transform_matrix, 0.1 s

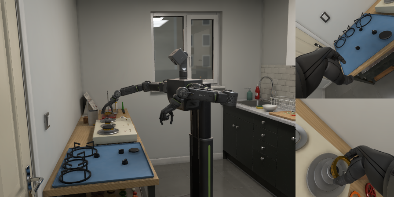R 507 -626 160, 1 -1 -100, 97 -26 1, 64, tips 13 3 105, 18 79 106, 3 81 106, -11 77 102, -23 77 91. L 422 401 259, -1 0 -100, -97 25 1, 26, tips 13 -13 104, 12 -66 105, 5 -37 63, -8 -34 56, -18 -33 50. Base. Camera 1103 1693 609, -40 -91 -14, -91 40 -3
right matrix: 0.255 0.967 0.009 0.507 0.967 -0.255 -0.009 -0.626 -0.006 0.011 -1.000 0.160; gripper: 0.064; thumb: 0.013 0.003 0.105; index: 0.018 0.079 0.106; middle: 0.003 0.081 0.106; ring: -0.011 0.077 0.102; little: -0.023 0.077 0.091
left matrix: -0.250 -0.968 -0.006 0.422 -0.968 0.250 0.000 0.401 0.001 0.005 -1.000 0.259; gripper: 0.026; thumb: 0.013 -0.013 0.104; index: 0.012 -0.066 0.105; middle: 0.005 -0.037 0.063; ring: -0.008 -0.034 0.056; little: -0.018 -0.033 0.050
base: 0.000 0.000 0.000

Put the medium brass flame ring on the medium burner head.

right matrix: 0.256 0.967 0.010 0.506 0.967 -0.256 -0.007 -0.628 -0.004 0.012 -1.000 0.160; gripper: 0.049; thumb: 0.013 0.023 0.104; index: 0.017 0.068 0.107; middle: 0.003 0.074 0.106; ring: -0.009 0.072 0.102; little: -0.023 0.078 0.091
left matrix: -0.250 -0.968 -0.005 0.420 -0.968 0.250 0.001 0.398 0.000 0.005 -1.000 0.261; index: 0.013 -0.065 0.105; ring: -0.008 -0.034 0.055; little: -0.017 -0.033 0.050
